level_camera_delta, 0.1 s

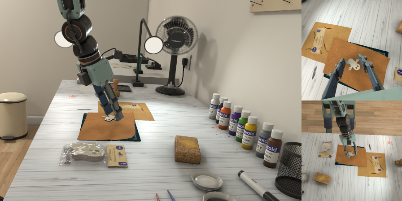R -97 273 833, 35 89 29, 65 0 -76, 53. Camera 322, 3 26 96, 100 -10 0

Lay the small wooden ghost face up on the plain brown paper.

R505512500500500499498
